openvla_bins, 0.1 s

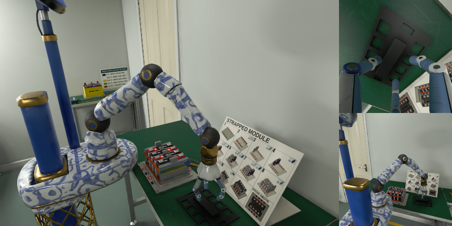R 155 324 863, 4 94 33, 87 -20 45, 70, tips 0 -43 147, 37 22 146, -37 22 146. Base. Camera 665, -6 -94 -34

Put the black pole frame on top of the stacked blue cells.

128 129 127 128 127 127 128 128 128 128 128 128 128 128 128 128 128 128 128
